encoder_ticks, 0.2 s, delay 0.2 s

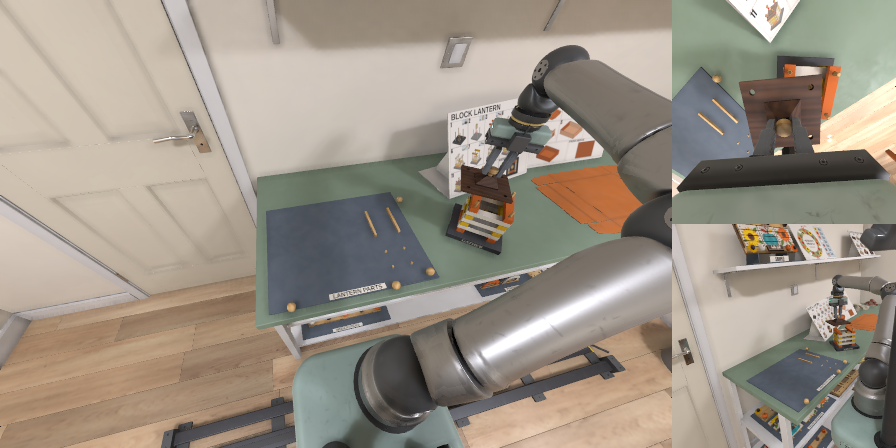R joints 93 43 83 78 -41 95 18, 399 -381 235, 0 3 -100, -56 -83 -3, 23. Torso joints 380. Base. Camera 8 133 588, 64 -15 -75, -22 -98 0
3108,2538,2996,2936,1581,3125,2250,23,380,0,0,2048

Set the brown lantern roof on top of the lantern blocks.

3124,2560,2946,2928,1541,3083,2277,0,380,0,0,2048
